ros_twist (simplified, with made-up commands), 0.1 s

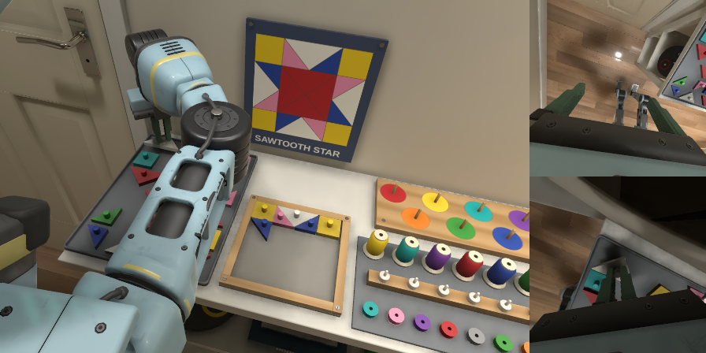R 653 -85 46, 0 1 -100, 57 -82 -1, 10. L 421 223 241, 0 0 -100, 0 -100 0, 110. Camera 29 -382 579, 71 6 -70, 14 -99 6

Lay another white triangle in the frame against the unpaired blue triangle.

right_twist: {linear: {x: -0.039, y: -0.044, z: 0.038}, angular: {x: -0.01, y: -0.01, z: -0.35}}
right_gripper: {position: 0.000}
left_twist: {linear: {x: 0.000, y: 0.000, z: 0.000}, angular: {x: 0.00, y: 0.00, z: 0.00}}
left_gripper: {position: 0.110}
